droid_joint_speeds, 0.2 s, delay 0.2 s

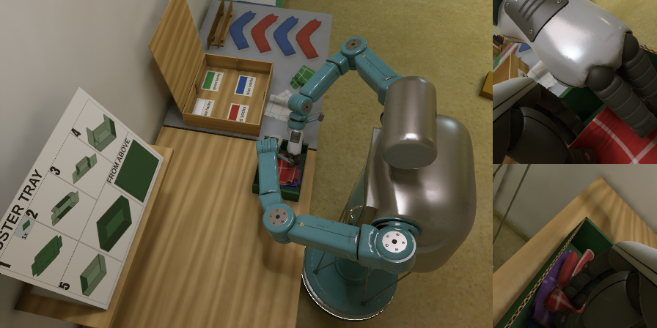R joints 83 62 -97 120 97 -45 -43, 377 -169 49, 0 0 -100, -2 100 0, 15, tips 15 32 124, 22 62 125, 5 61 125. L joints 81 -2 -90 72 83 -48 -20, 451 -168 48, 0 -3 -100, -1 100 -3, 15, tips 15 -31 124, 21 -61 125, 4 -62 125. Torso joints 254. Base. Camera 360 612 1256, 13 -50 -85, -97 -25 0

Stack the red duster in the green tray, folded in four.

[0.01, 0.01, 0.01, 0.01, 0.02, -0.02, -0.01, 0.73, 0.001, 0.006, -0.001, 0.000, 0.000, 0.000, 0.000, 0.000, 0.000, 0.00, -0.01, 0.01, -0.02, 0.01, -0.01, -0.02, 0.73, 0.000, 0.000, 0.000, 0.000, 0.000, 0.000, 0.000, 0.000, 0.000, 0.000, 0.000, 0.000, 0.00]
